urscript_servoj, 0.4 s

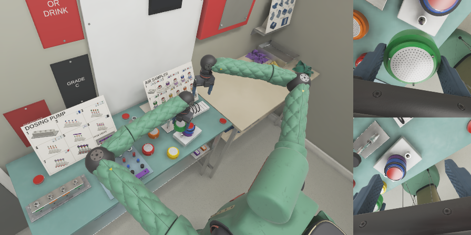R joints 123 60 -114 107 -69 92 67, 709 -368 280, -8 4 -100, -39 -92 -1, 94. L joints 90 14 -83 104 91 -97 21, 648 -162 181, 0 0 -100, -94 -34 0, 76. Torso joints 630. Base. Camera 130 460 1152, 44 -49 -75, -64 -76 12
servoj([2.1448, 1.0474, -1.9813, 1.8750, -1.2035, 1.6051, 1.1761]) # right
rq_move(37) # right
servoj([1.5673, 0.2449, -1.4418, 1.8234, 1.5925, -1.6956, 0.3589]) # left
rq_move(80) # left
set_torso([0.630])
set_base([0.000, 0.000, 0.0000])

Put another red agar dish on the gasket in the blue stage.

servoj([2.1611, 1.0618, -2.0124, 1.7700, -1.1816, 1.6236, 1.3166]) # right
servoj([1.5650, 0.0946, -1.4632, 1.6850, 1.5707, -1.6717, 0.3546]) # left
rq_move(97) # left
set_torso([0.629])
set_base([0.000, 0.000, -0.0001])
